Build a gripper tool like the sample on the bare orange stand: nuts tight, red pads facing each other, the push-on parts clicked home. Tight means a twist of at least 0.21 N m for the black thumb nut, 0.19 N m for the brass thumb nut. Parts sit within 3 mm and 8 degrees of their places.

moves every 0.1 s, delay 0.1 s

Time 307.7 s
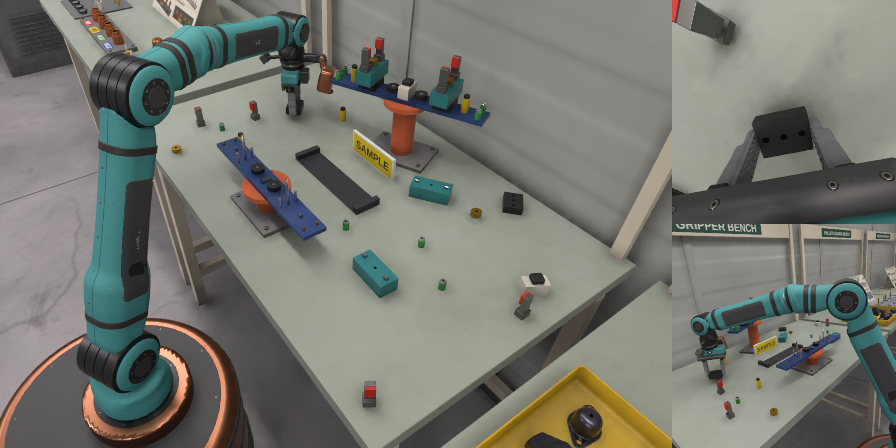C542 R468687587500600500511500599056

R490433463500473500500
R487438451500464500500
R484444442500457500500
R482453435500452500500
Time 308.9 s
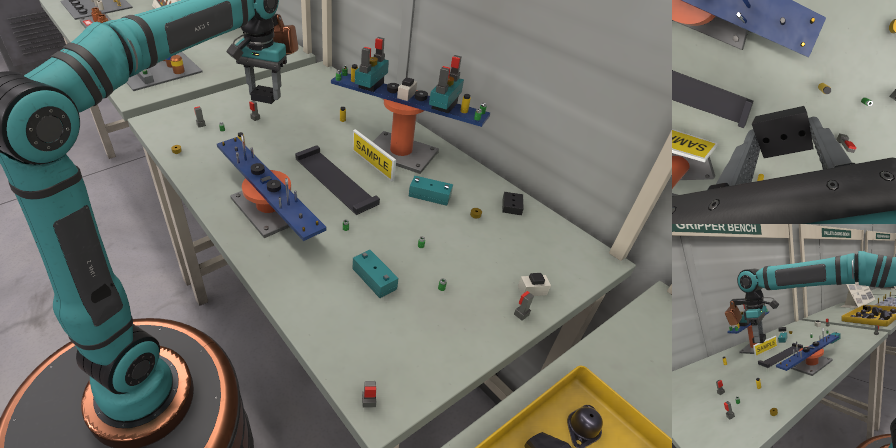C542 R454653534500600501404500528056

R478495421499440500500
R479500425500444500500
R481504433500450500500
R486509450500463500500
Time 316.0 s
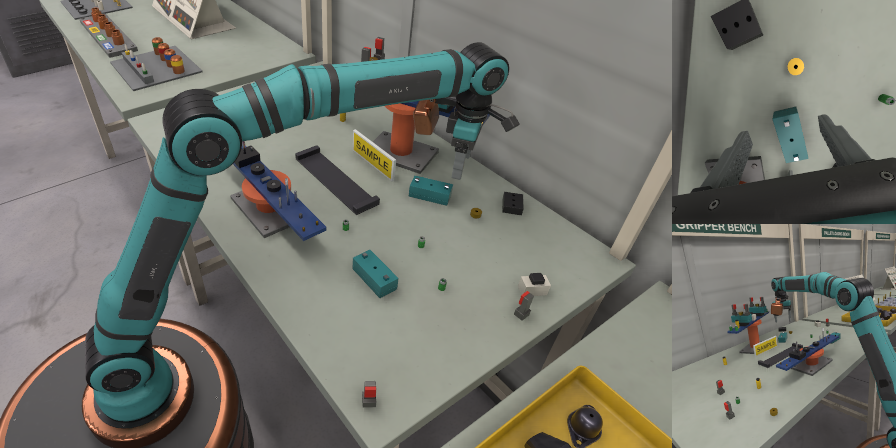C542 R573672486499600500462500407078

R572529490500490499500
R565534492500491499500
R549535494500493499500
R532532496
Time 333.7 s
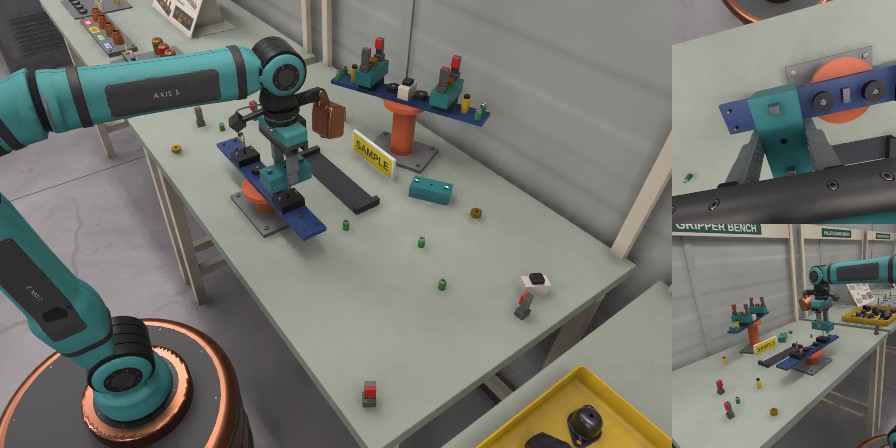C542 R474658460500600500443500582044

R498522500
R498518500
R498513500
R499510500
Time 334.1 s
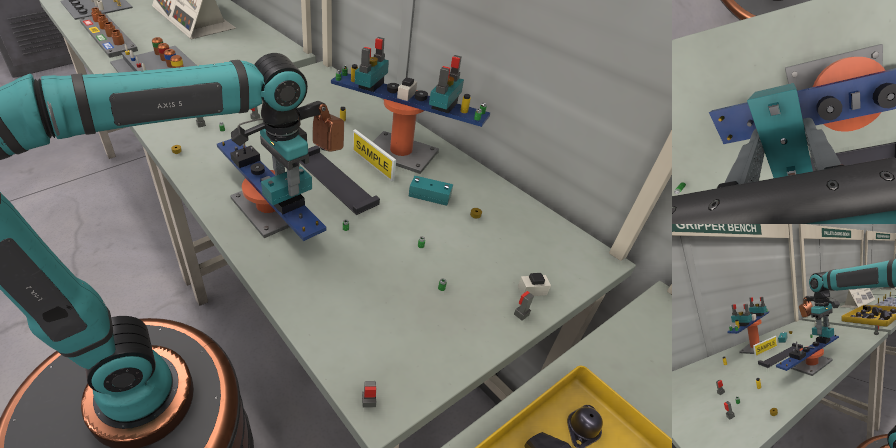C542 R474666460500600500443500582044

R499506500
hold
hold
hold
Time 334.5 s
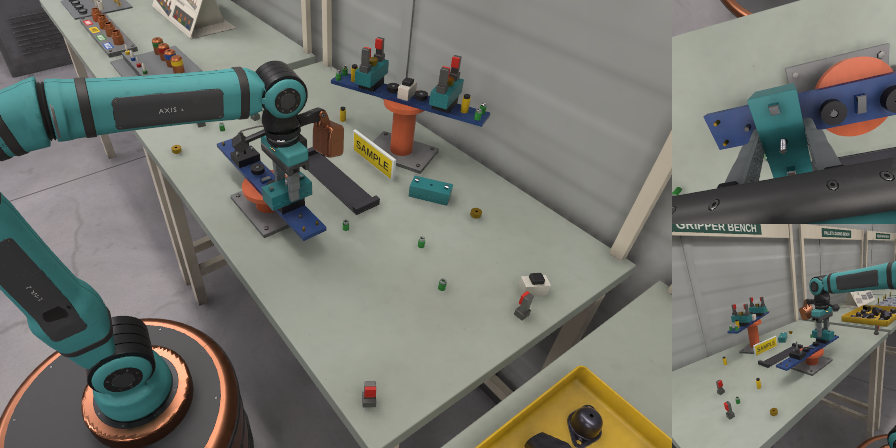C542 R474668460500600500443500582044

R499500500500500500510
R499500500500500500509
hold
hold
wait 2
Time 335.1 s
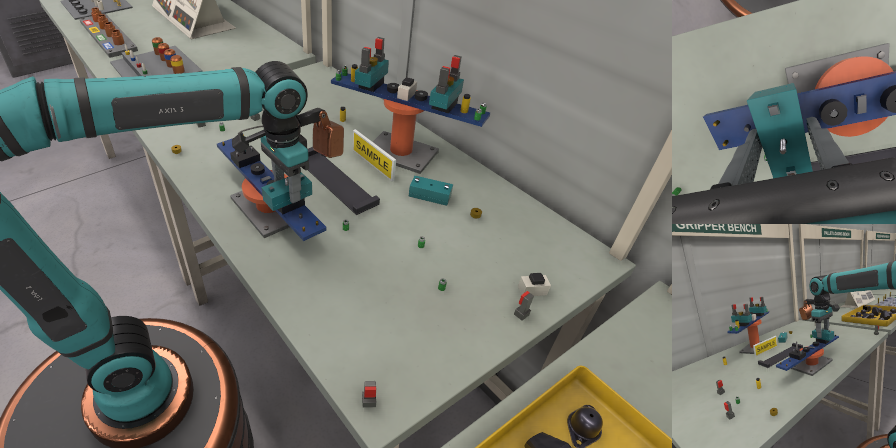C542 R474668460500600500443500582053

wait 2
R499491499
R499483500
R502473501500501500500
R508468503500503500513
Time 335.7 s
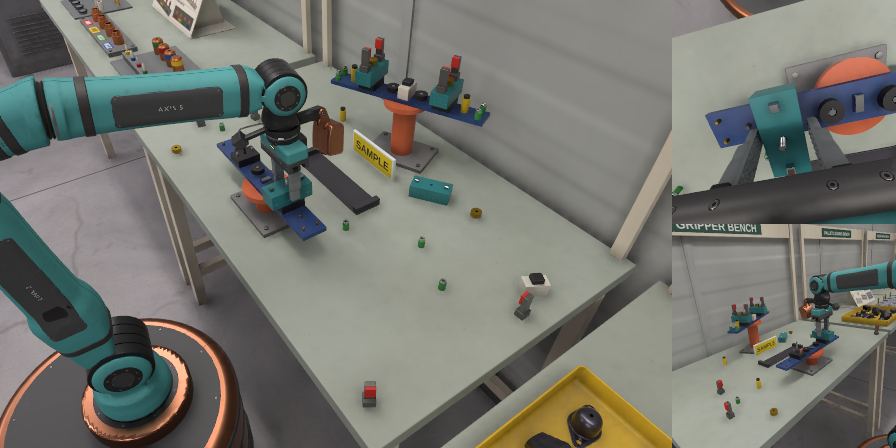C542 R474665460500600500443500582053

R524471509500508500500
R541478516500514500500
R557487523500520500500
R567493526500523500500
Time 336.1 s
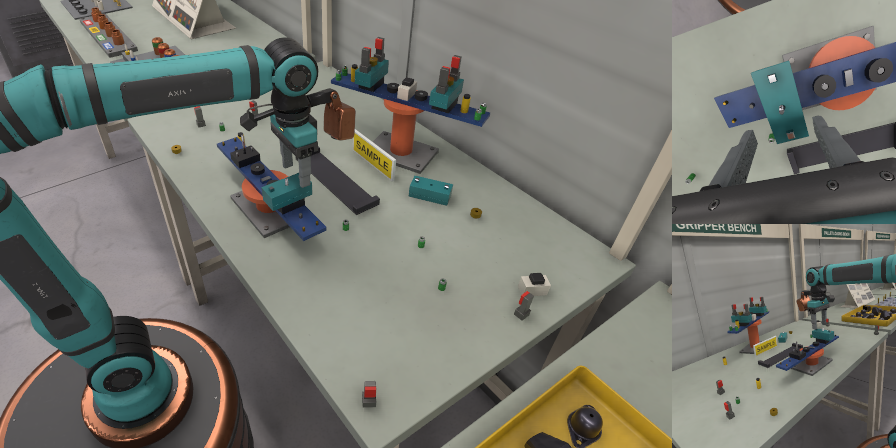C542 R481658463500600500450500587066

R571497528500525500500
R573500528500525500500
R573503529500525500500
R573506529500525499500
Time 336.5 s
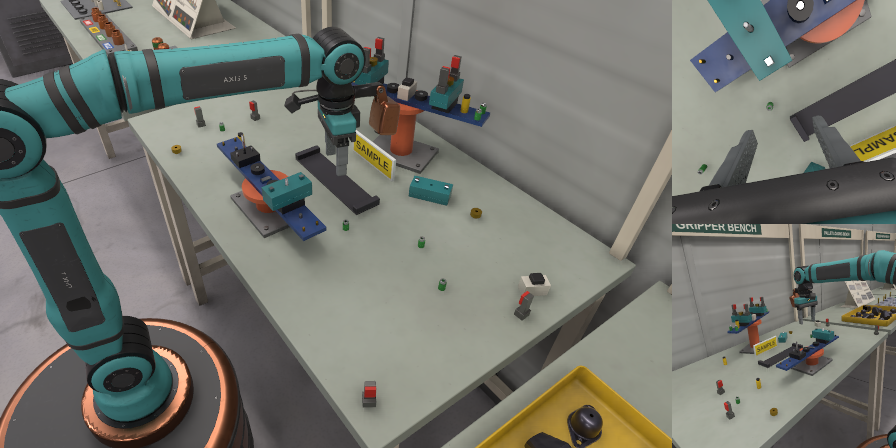C542 R505657472499600500477500597066

R573509529500525499500
R572512528500525499500
R572516528500525499500
R571520527500524499500
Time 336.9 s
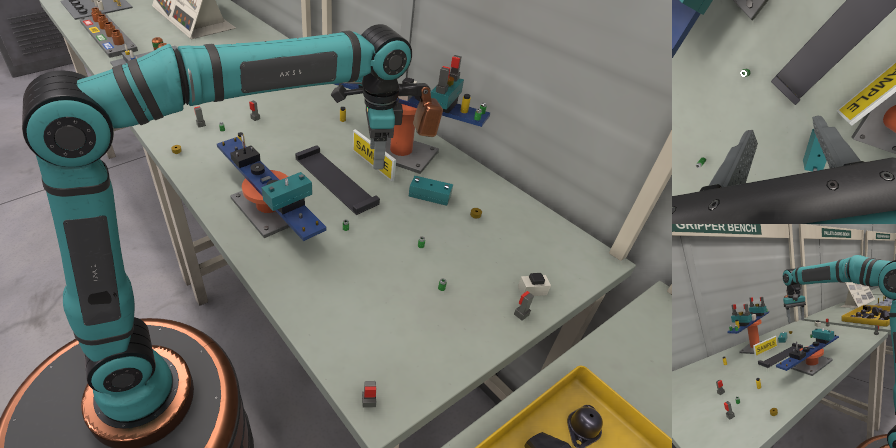C542 R524660480499600500500500600066

R569525527500524499500
R566531526500523500500
R559539523500521500500
R550546520501517500500
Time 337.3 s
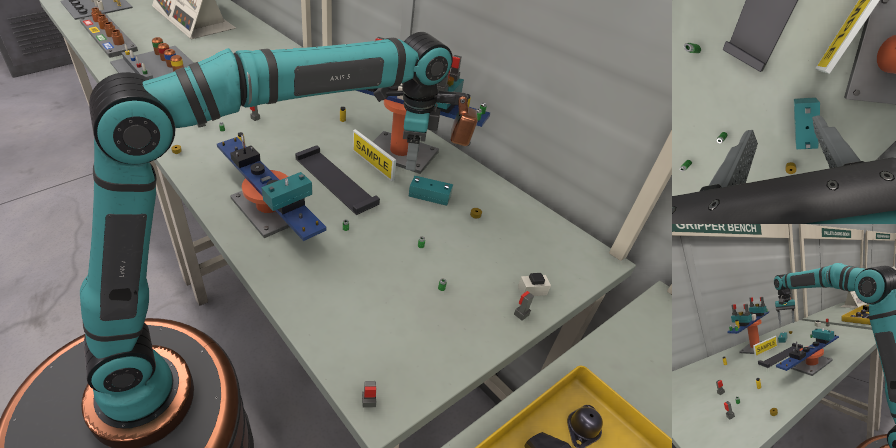C542 R544667488499600500524501597066

R534544514501512499500
R520537508
R509523503
hold
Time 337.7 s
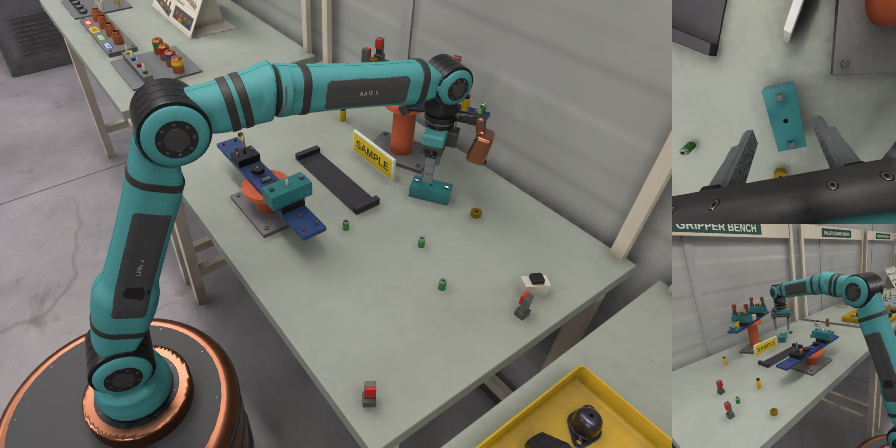C542 R556681492500600500537500593066

R501504500
hold
hold
R499499500
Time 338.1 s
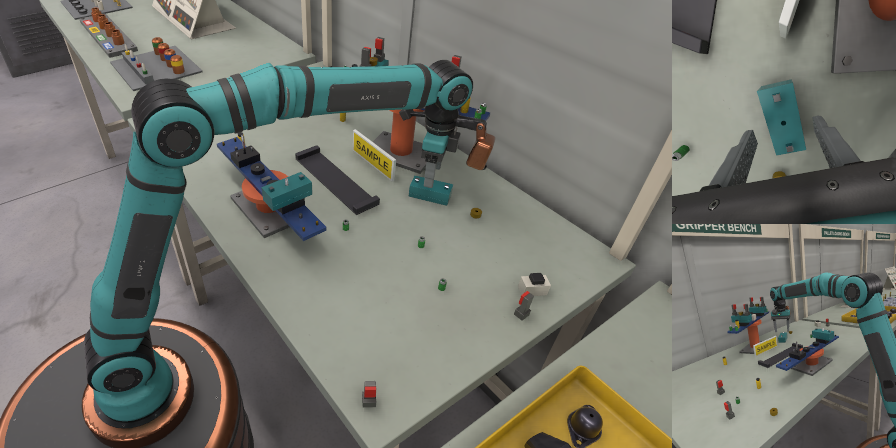C542 R556683492500600500537500593066

R499500500
R499504499
R499510499
R500518499
R500525499
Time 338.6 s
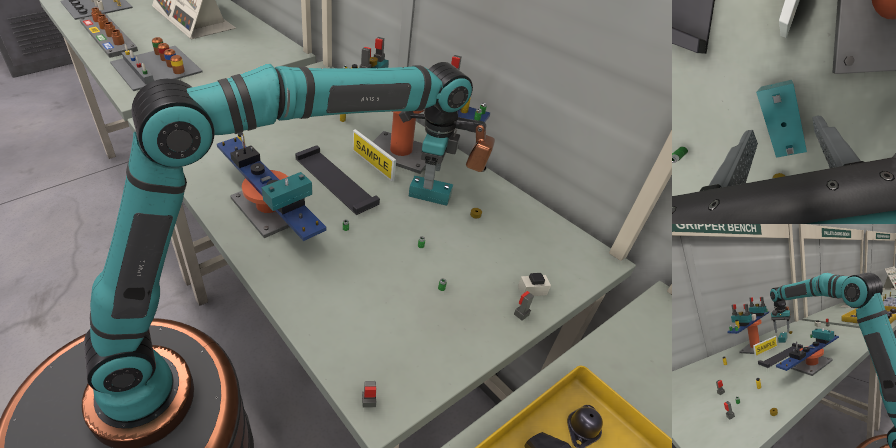C542 R556684492500600500537500593066

R500526499
R499522499
R499515500500501500500
hold
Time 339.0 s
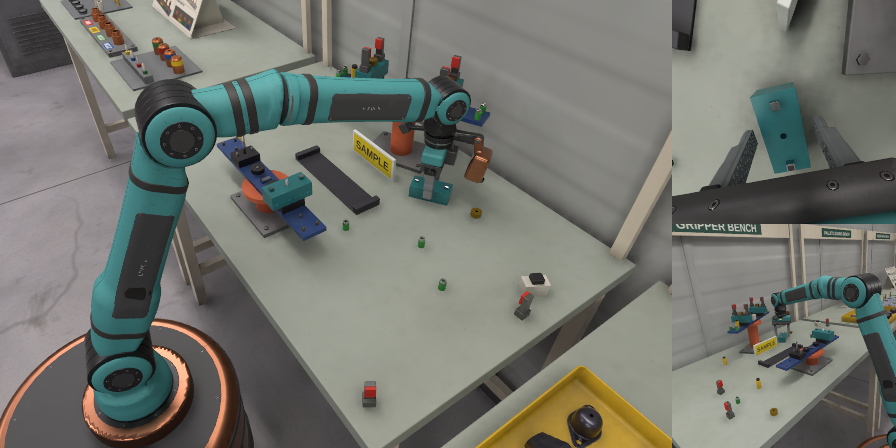C542 R556692492500600500537500593066

R499503500
hold
hold
R499499500500500500460
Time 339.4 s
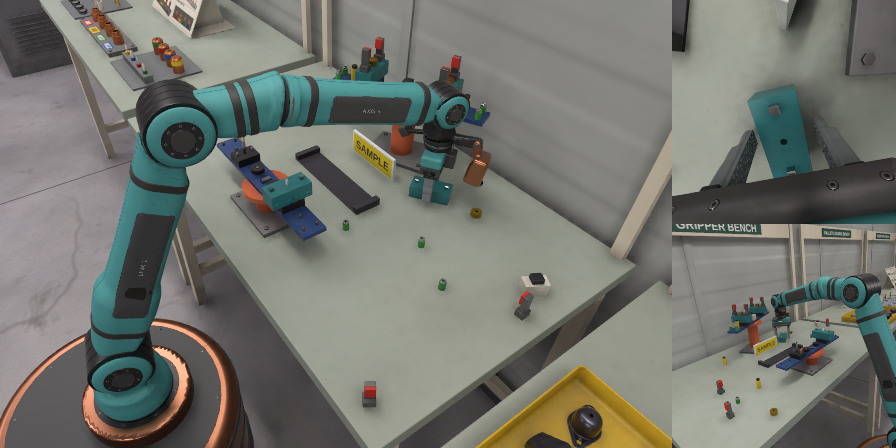C542 R556693492500600500537500593066

R499499500500500500460
R499499500500500500460
R499499500500500500490
R499499500500500500490
R499499500500500500490
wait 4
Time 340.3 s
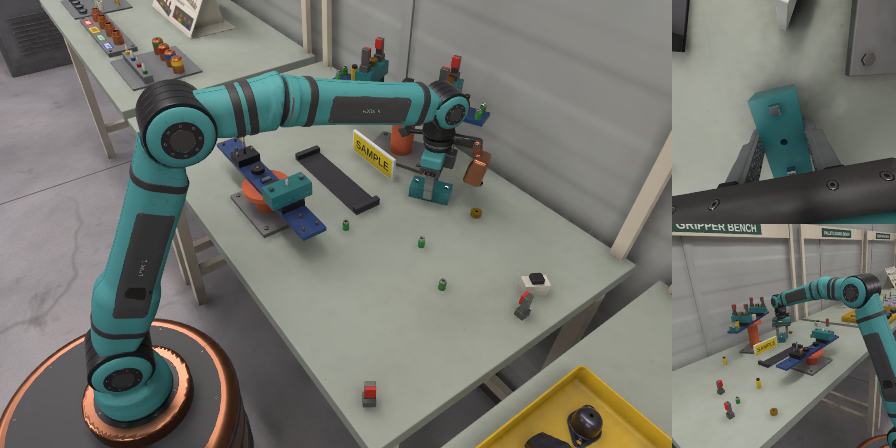C542 R556694492500600500538500593044

R499491500
R498481500500499500500
R493463500500498500500
R485447500500496500500
R473437501500493499500
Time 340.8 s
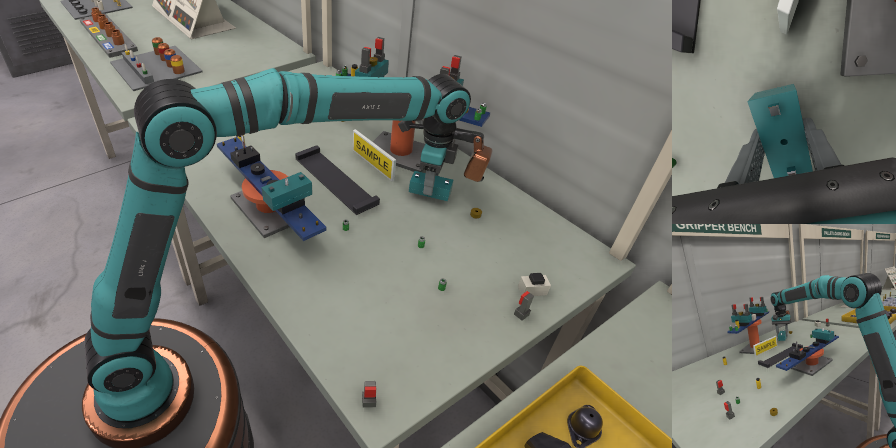C542 R555686492500600500536500593044

R461435503500491500500
R449440504500488500500
R441447505500486500500
R435455505500484500500
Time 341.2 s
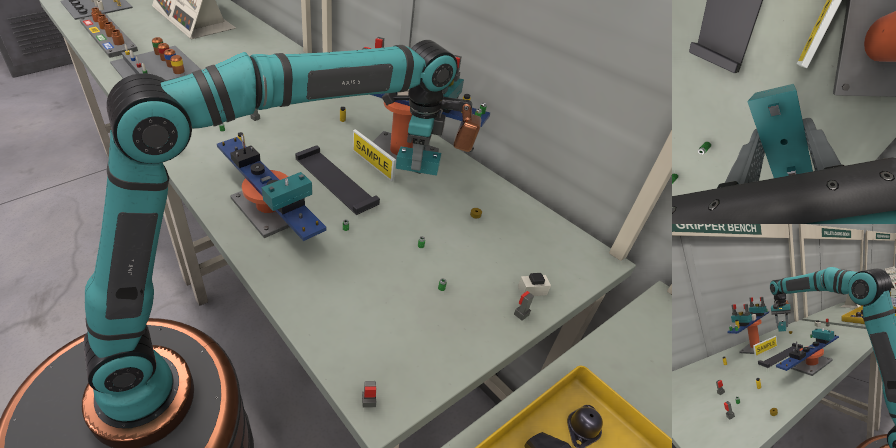C542 R545670493500600500528500596044

R430461505500482500500
R427467506500482500500
R425471505500481500500
R424475506500481501500
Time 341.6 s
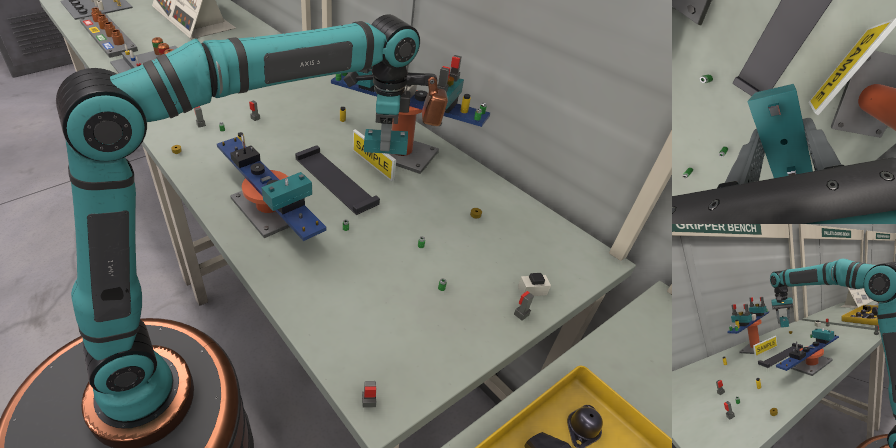C542 R524659495500600500510500599044

R423478505500481501500
R422481506500481501500
R422484506500480500500
R421487505500480500500
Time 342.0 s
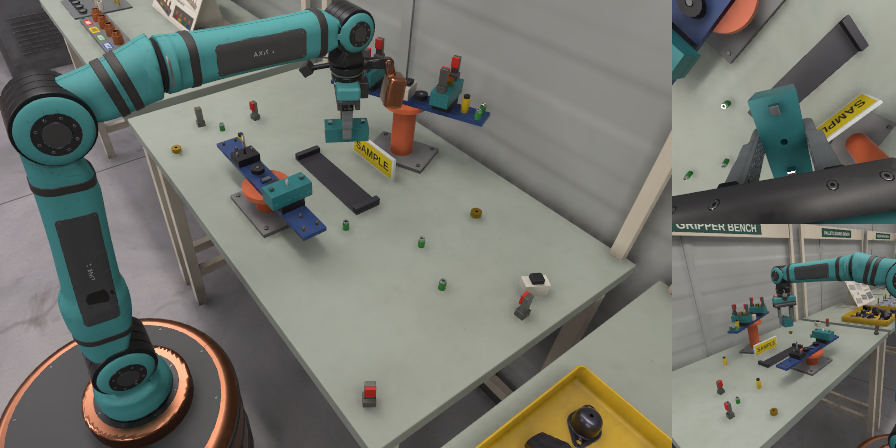C542 R502653497500600500490500600044

R421489505500480500500
R420491505500480501500
R420493506501480501500
R420496506501480501500
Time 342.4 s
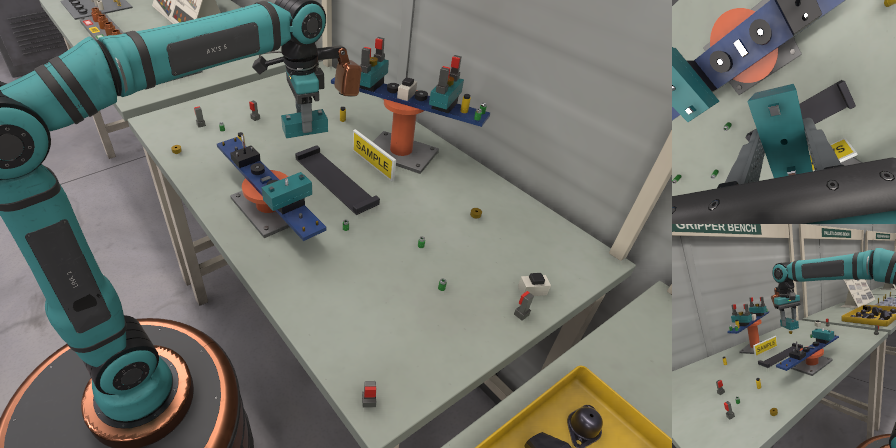C542 R476650499500600499468501595044

R421498506501480501500
R425502505500481500500
R432505505500483500500
R449509503500487500500
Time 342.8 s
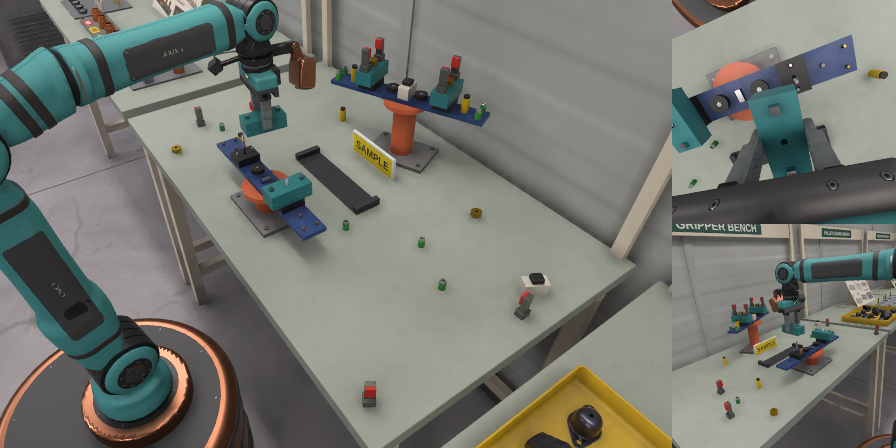C542 R453651500501600500450501586044

R467511502
R483509500
hold
hold
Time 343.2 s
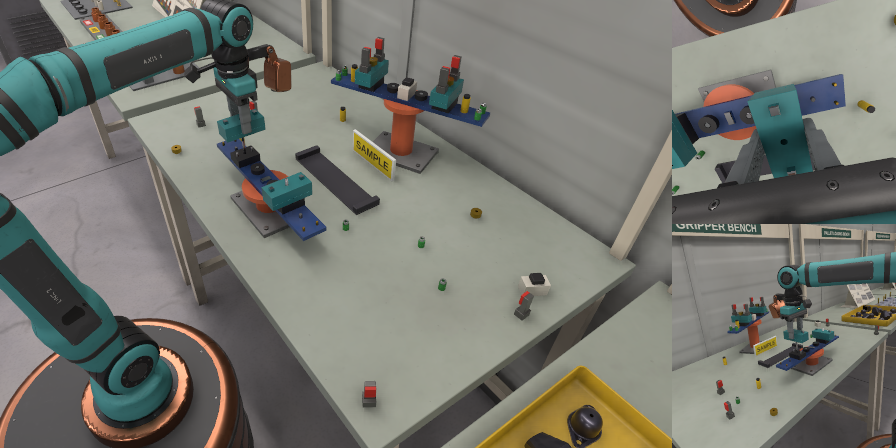C542 R445654501500600500444500583044

hold
R499498500
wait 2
R499500499
R500502499
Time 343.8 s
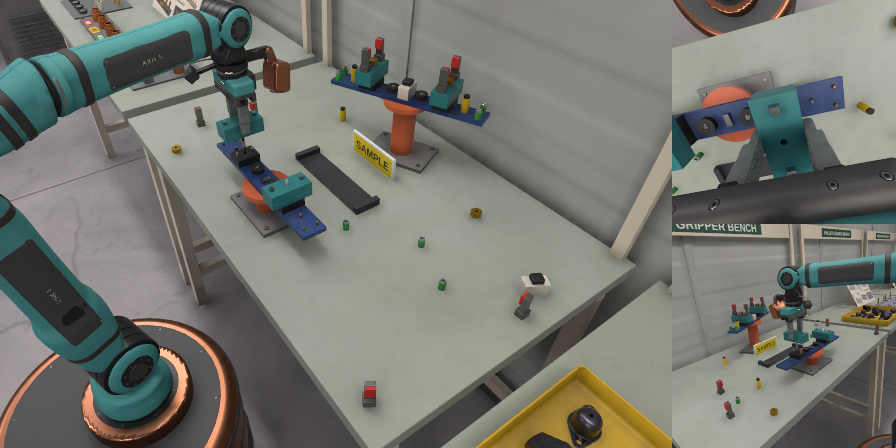C542 R445654501500600500444500583044

R500504499
R500505499
R499510499
R499516499
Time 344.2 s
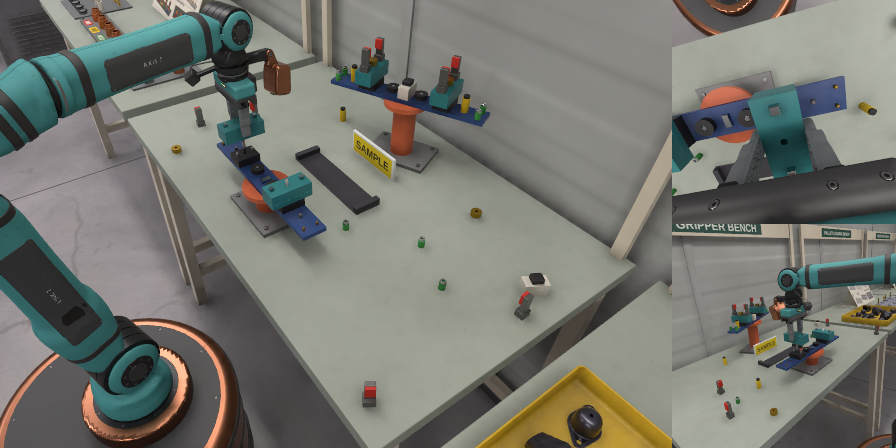C542 R445656501500600500444501583044

R499522500
R499525500
R499522500
R499518500
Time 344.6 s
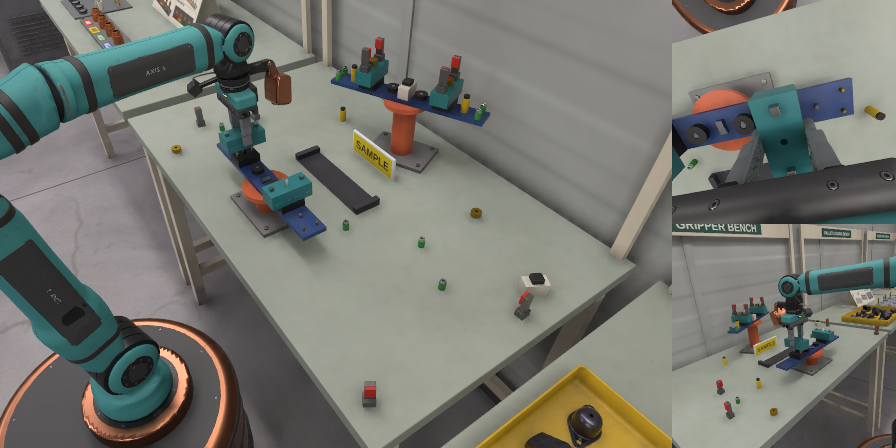C542 R445663501500600500444500583044

R498513500
R498510500
R499506500
hold
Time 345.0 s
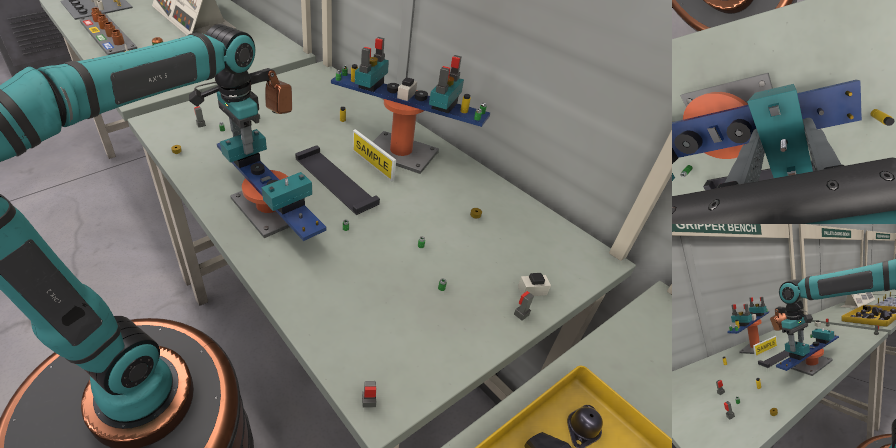C542 R445667501500600500444500583044

R499500500
hold
hold
R499500500501500500510
hold
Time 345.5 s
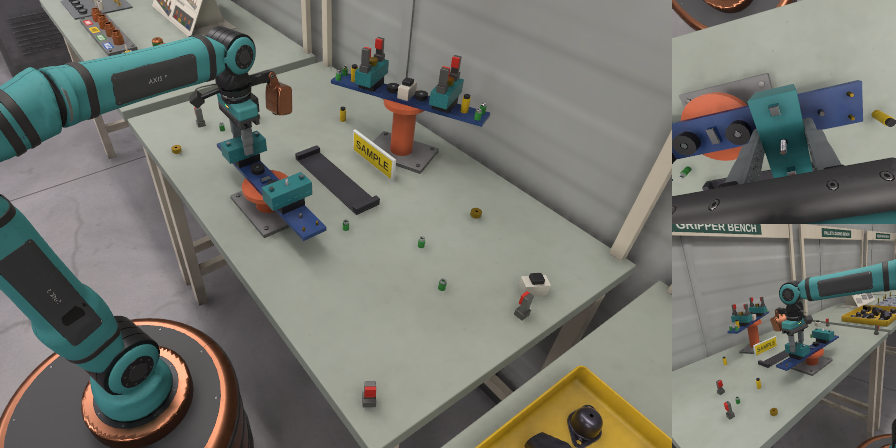C542 R445668501500600500444500583047

hold
R499499499500500500500
R499499499
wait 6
R500491498
R499482499
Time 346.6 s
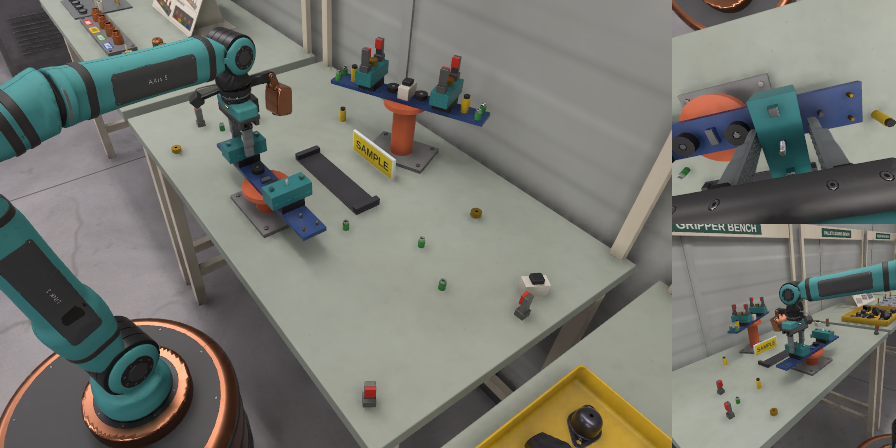C542 R445668501500600500444500583054

R499470499
R497463501500498500500
R488464508500489500500
R475471517500479500494
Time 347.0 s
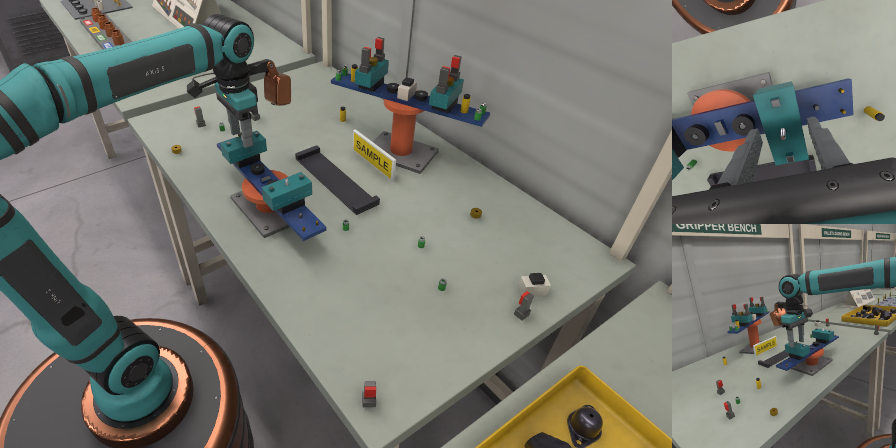C542 R444659501500600500442500582054

R459482528500466500500
R446491537500456500500
R439499542500449500500
R435505544500446501500
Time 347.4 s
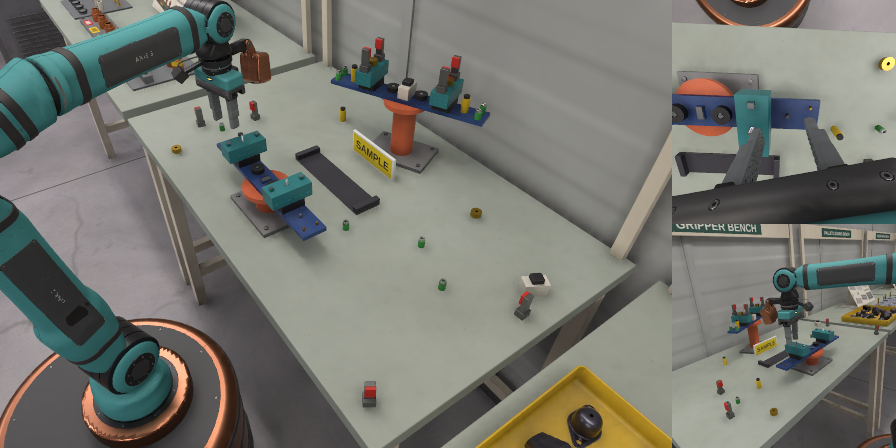C542 R431655511501600500416501554048

R434512544500445501500
R435518544500446501500
R436526543500448501500
R439533542501450501500
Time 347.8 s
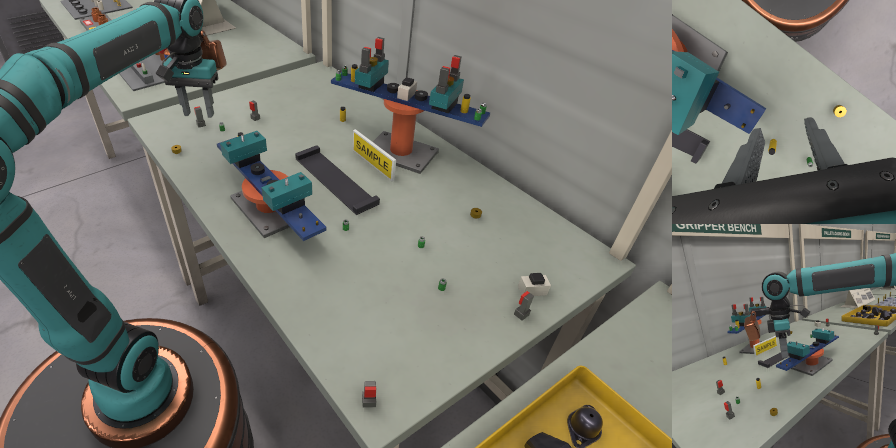C542 R415658522501600499400501507048

R443541538501453501500
R449549534501458501500
R458558528500465501500
R468562521500474501500
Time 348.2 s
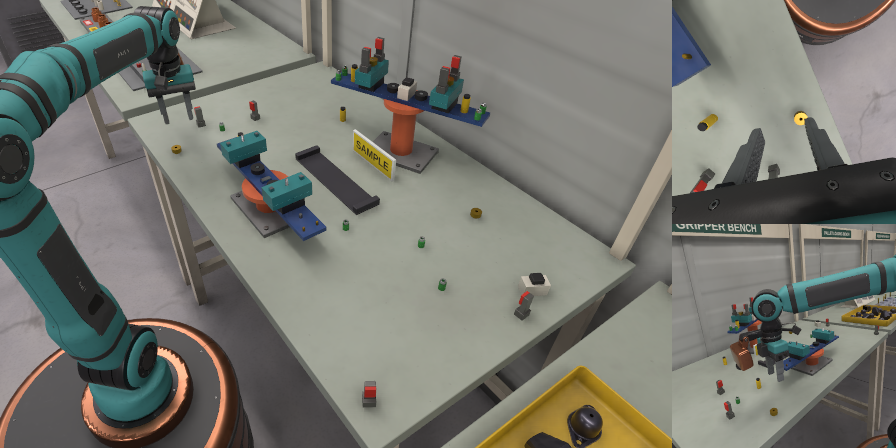C542 R397672535501600500410501457048

R479556513500483501500
R488544507501490501500
R494527502
hold
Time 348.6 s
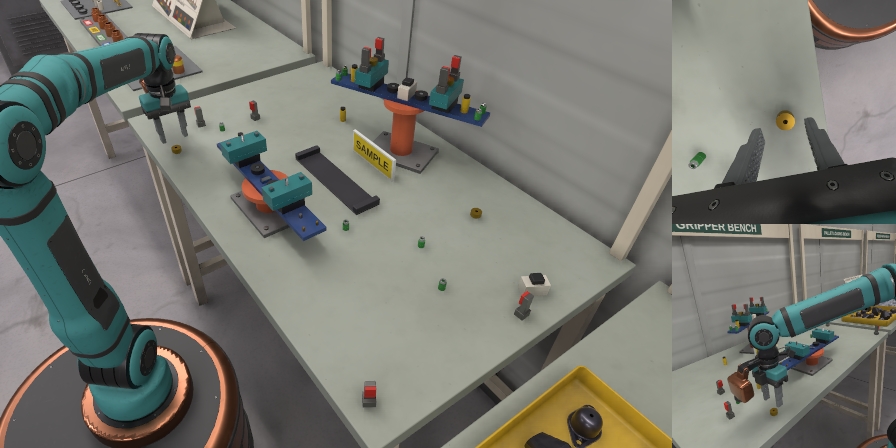C542 R392686538500600499417500444048

R499505499
hold
hold
hold
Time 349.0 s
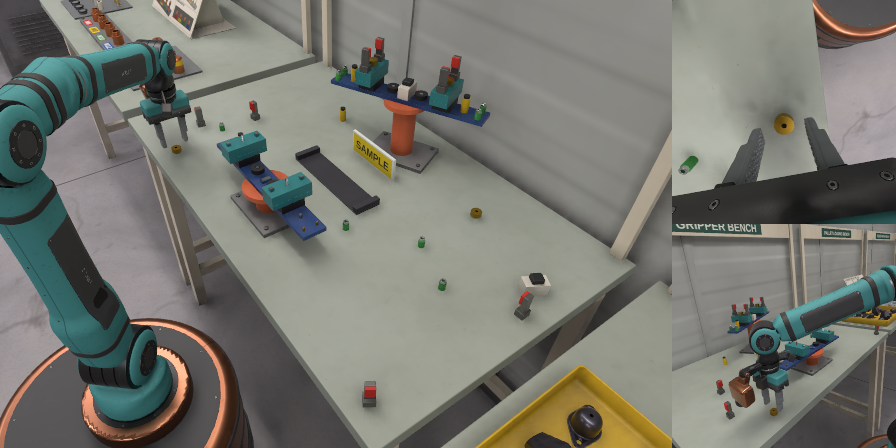C542 R391689538500600500418500443048

R499505500
R498511500
R498516500
R499518500
R499514499
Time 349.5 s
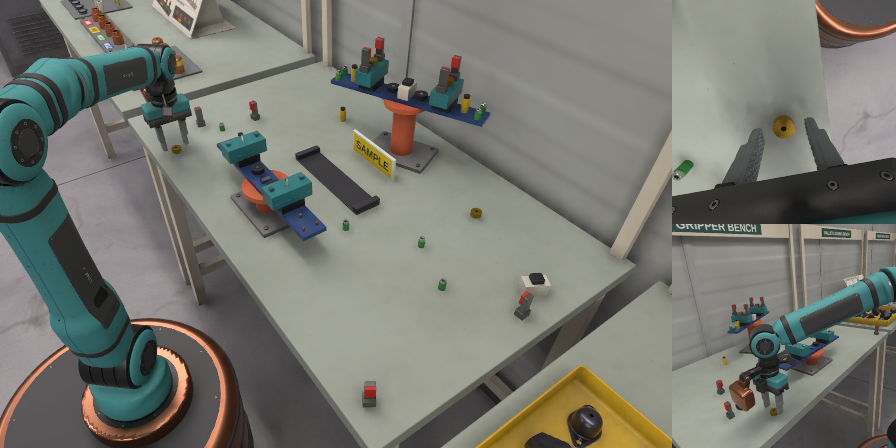C542 R391692539500600500418500443048

hold
hold
hold
R500500499
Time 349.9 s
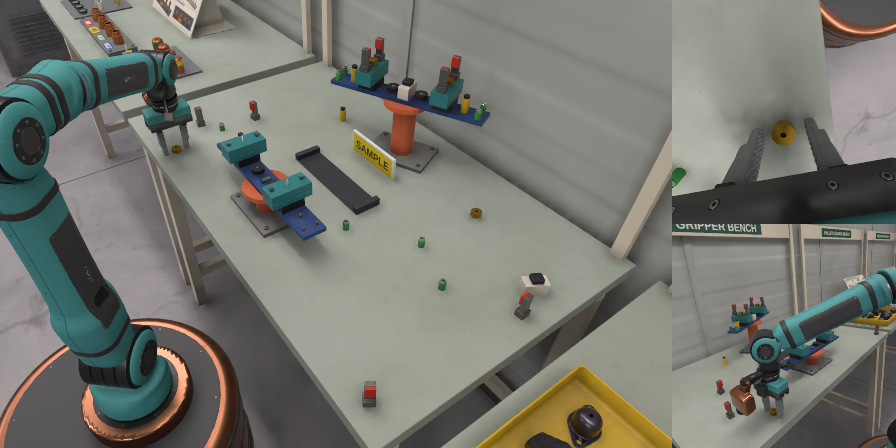C542 R391695539500600500418500443048

R500500499500500500460
R500499499500500500460
R499499499500500500465
hold
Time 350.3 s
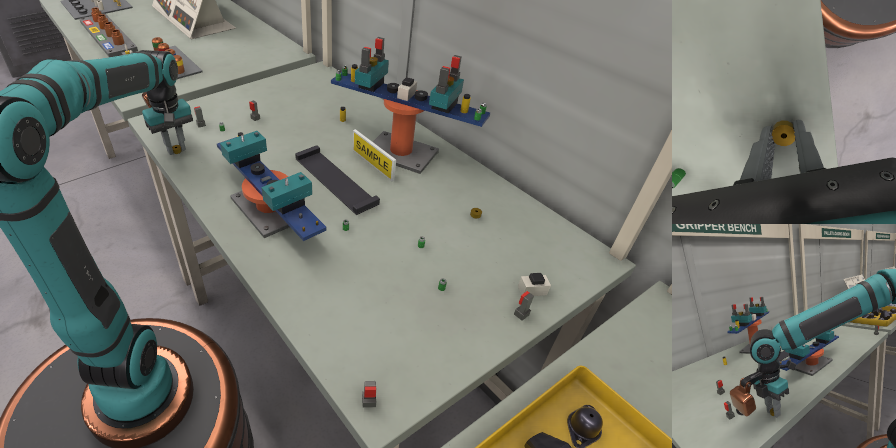C542 R391696539500600500418500443023

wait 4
R500491499
R501482498
R503465497500498500500
R506450494500495500500
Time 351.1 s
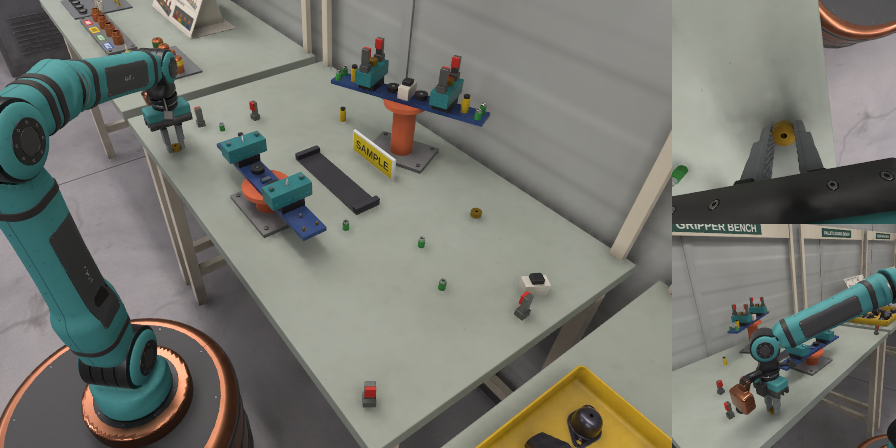C542 R391693539500600500418500443023

R513439490500488500500
R520435484500482500500
R529436478500475500500
R536440473500469500500
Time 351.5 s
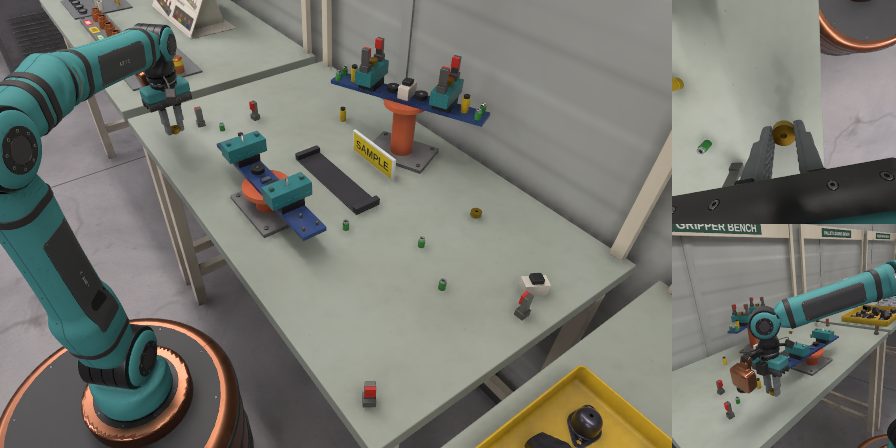C542 R395676536500600500425500434023

R543448468500462499500
R548455464499458499500
R552462461499454499500
R555468459499451499500
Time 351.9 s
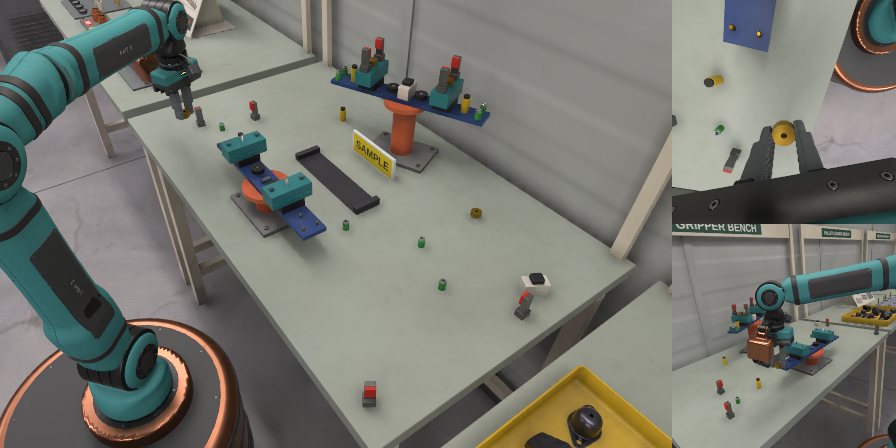C542 R408661527500600501455500411023

R558475457500449499500
R559481456500448499500
R560487455500447499500
R560492456499447499500
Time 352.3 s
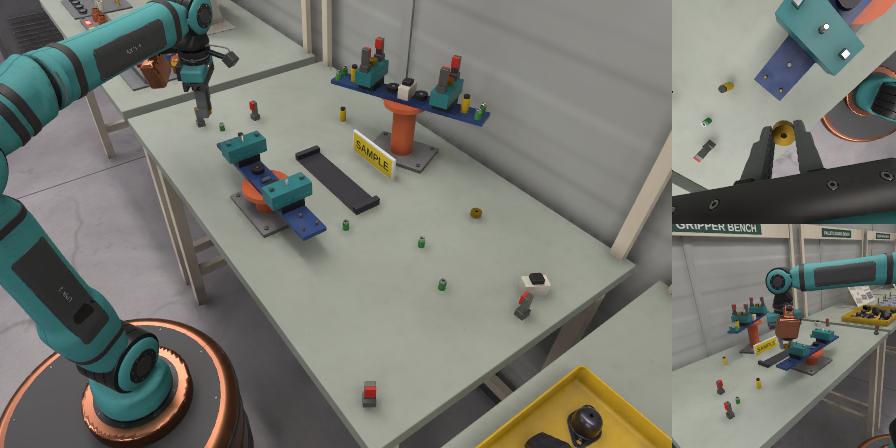C542 R427653514499600501512501401023

R556498459499451499500
R549504464499457499500
R536510473499469499500
R522512483499480499500
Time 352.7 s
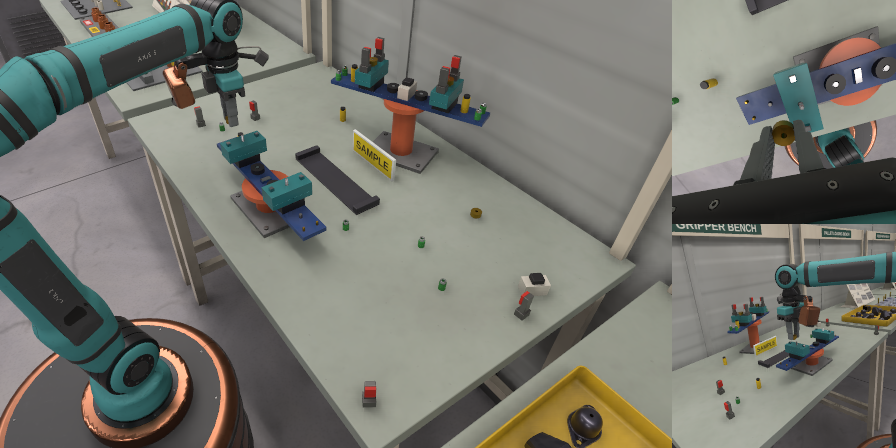C542 R441653504499600501553501415023

R511511491
hold
hold
hold
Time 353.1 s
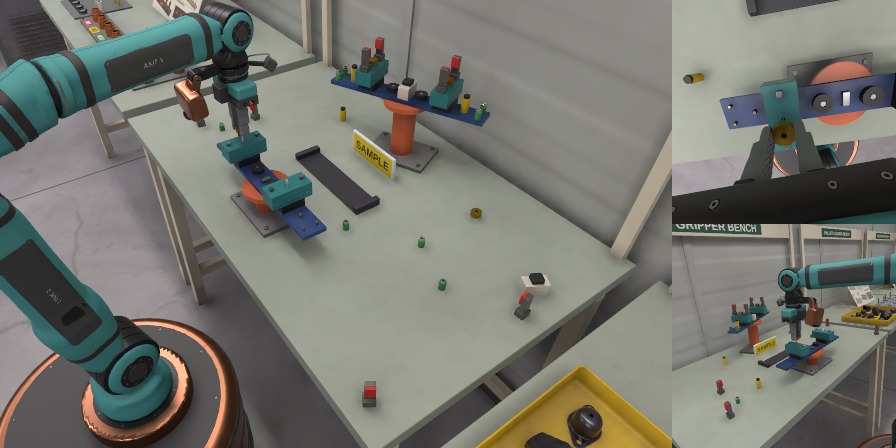C542 R445656501500600500563500422023

hold
R499500499
R499502499
R499505499
R499508499
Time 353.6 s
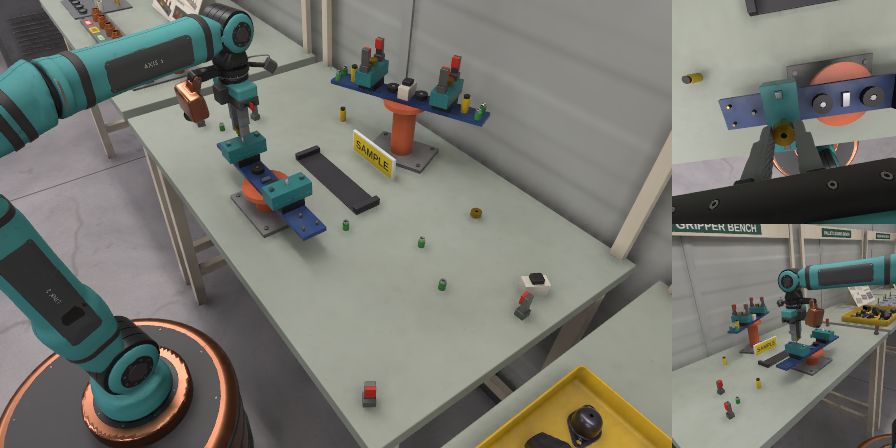C542 R445657501500600500563500422023

R499509499
R499510499
R500508499
R500506500
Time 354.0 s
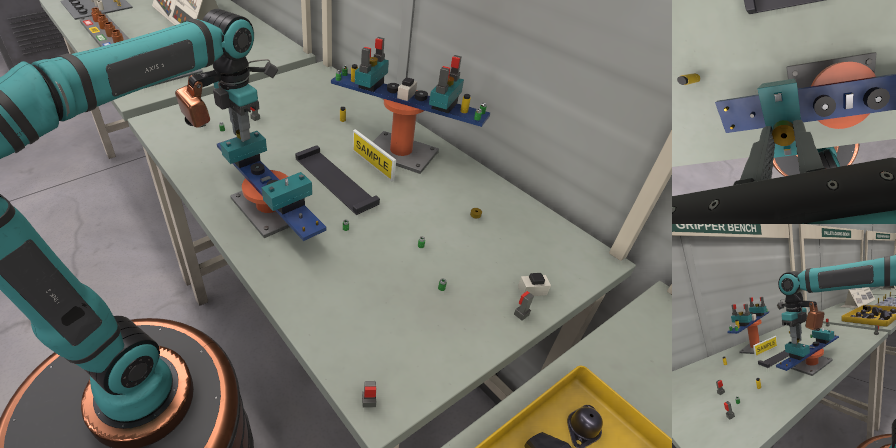C542 R445660501500600500563500422023

hold
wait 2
R500501500500522500500
R500501500500543500500
R500501499500563500500
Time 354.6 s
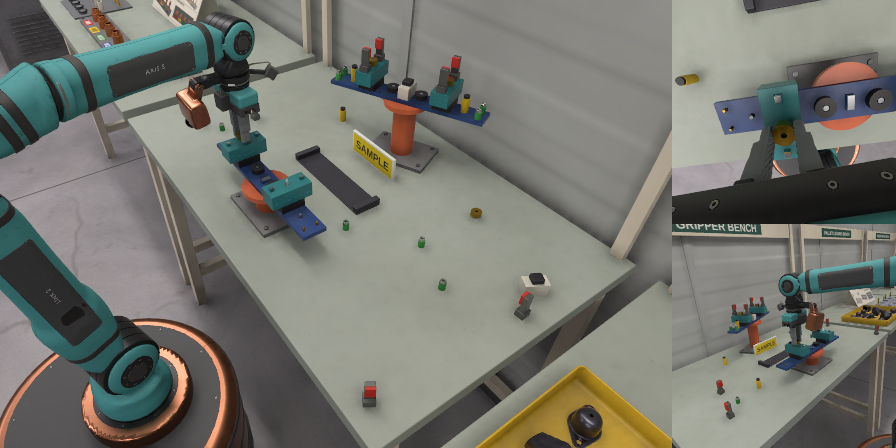C542 R445661501500600500557500418023

R500501499500571500500
R500501499500575500500
R500501499500576499500
R500501499500576500500
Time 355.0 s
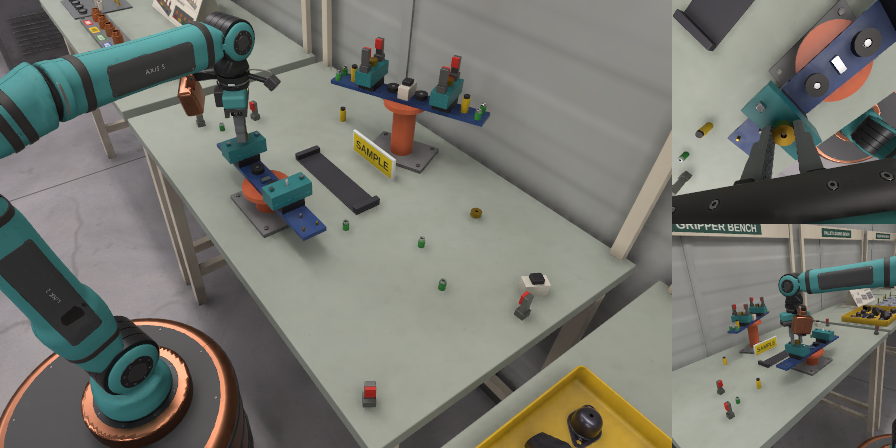C542 R445661501500600500499500400023

R500501499500576500500
R500501499500576500500
R499501499500577500500
R499501499500577500500
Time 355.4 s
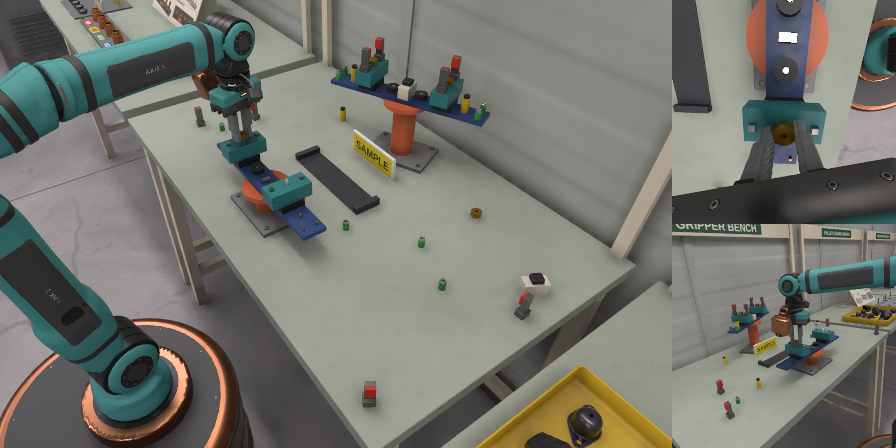C542 R445661501500600500429500429023

R499501499500577500500
R499501498499576500500
R499501498499576500500
R499501498499576500500
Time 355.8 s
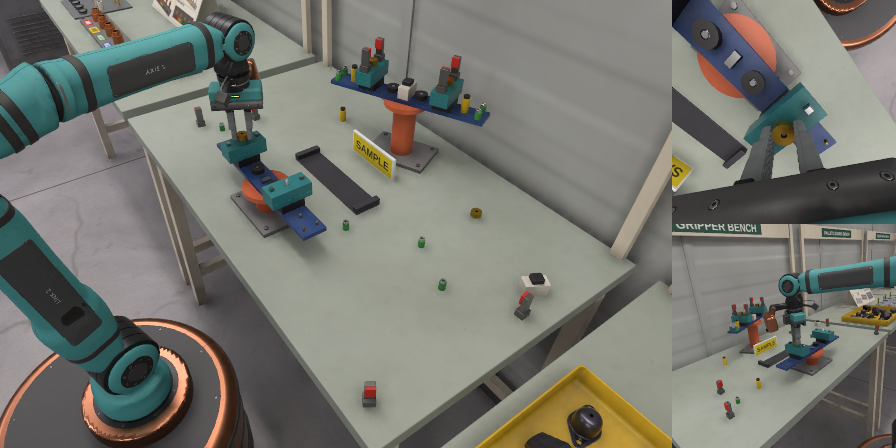C542 R445661501500600500400500510023

R499500498500577500500
R499500498500577500500
R499500499500577500500
R499500499500576500500
